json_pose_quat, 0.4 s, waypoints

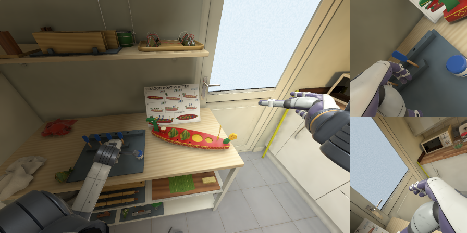R 539 -111 489, 71 63 -33, 67 -75 1, 96, tips 15 -12 123, 21 106 124, 4 106 125, -13 107 122, -28 104 102. L 380 484 96, 0 29 -96, -81 -56 -17, 64, tips 15 -7 125, 24 -86 126, 7 -87 126, -10 -40 66, -21 -40 59. Base. Head 24 38. Camera 129 35 673, 72 32 -62, 40 -91 0
{"right": {"position": [0.539, -0.111, 0.489], "rotation": [0.201, -0.762, -0.295, -0.541], "gripper": 0.096, "thumb": [0.015, -0.012, 0.123], "index": [0.021, 0.106, 0.124], "middle": [0.004, 0.106, 0.125], "ring": [-0.013, 0.107, 0.122], "little": [-0.028, 0.104, 0.102]}, "left": {"position": [0.380, 0.484, 0.096], "rotation": [0.132, -0.881, 0.450, 0.066], "gripper": 0.064, "thumb": [0.015, -0.007, 0.125], "index": [0.024, -0.086, 0.126], "middle": [0.007, -0.087, 0.126], "ring": [-0.010, -0.040, 0.066], "little": [-0.021, -0.040, 0.059]}, "base": [0.000, 0.000, 0.000], "head": [0.416, 0.663]}

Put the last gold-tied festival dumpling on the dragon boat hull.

{"right": {"position": [0.539, -0.111, 0.488]}, "left": {"position": [0.308, 0.561, 0.097], "rotation": [0.116, -0.962, 0.233, 0.083]}}
